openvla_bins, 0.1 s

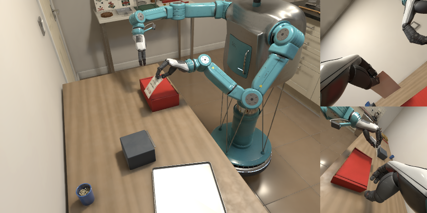R -91 -246 1294, 6 78 62, 3 62 -78, 34, tips 15 22 124, 21 71 125, 4 72 125. L -6 -141 1126, -74 66 16, 58 49 64, 0, tips 15 -41 124, 21 -52 125, 4 -54 124. Base. Camera 769, -6 -78 -62

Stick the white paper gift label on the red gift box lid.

128 128 128 128 128 128 90 128 128 128 128 128 128 128 128 128 129 117 143 128 128 128 0 128 128 128 128 128 128 128 128 128 128 128 128
